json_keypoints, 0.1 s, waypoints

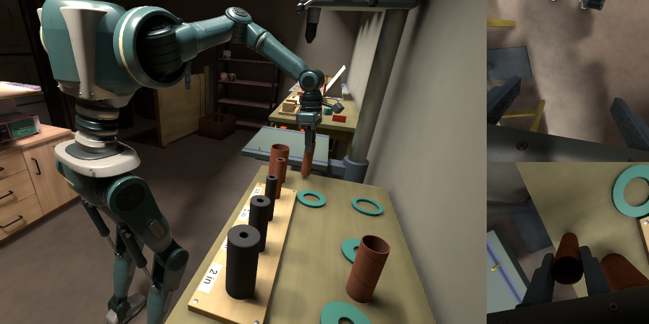R 391 -515 111, 2 -14 -99, -99 -14 0, 30. L 334 54 241, 0 0 -100, 0 100 0, 110. Base. Camera -367 -781 408, 74 52 -43, 59 -80 6
{"right": {"points": [388.9, -498.5, 230.3, 416.2, -511.5, 111.5, 366.3, -518.7, 111.5]}, "left": {"points": [334.5, 54.1, 361.4, 334.4, 119.1, 241.4, 334.5, -10.9, 241.4]}, "base": [0.0, 0.0, 0.000]}

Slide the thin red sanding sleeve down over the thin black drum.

{"right": {"points": [367.3, -502.0, 286.7, 393.1, -515.3, 167.8, 345.7, -522.1, 167.9]}, "left": {"points": [334.5, 54.4, 361.6, 334.4, 119.4, 241.6, 334.6, -10.6, 241.7]}, "base": [-0.1, 0.0, 0.001]}
